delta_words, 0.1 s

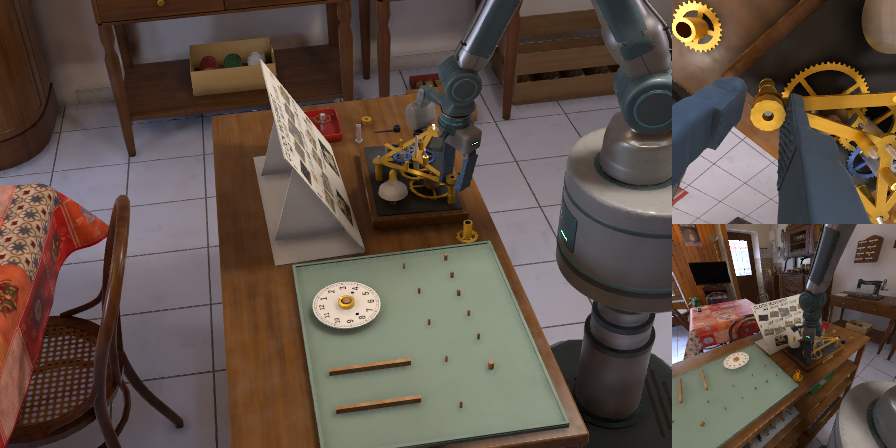R 189 1146 1637, -6 100 8, -63 -10 77, 31. Base. Camera 1242, -3 61 79, 100 5 0

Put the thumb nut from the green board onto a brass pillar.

R left 5 up 6 near 2 ccw 17 B500500500
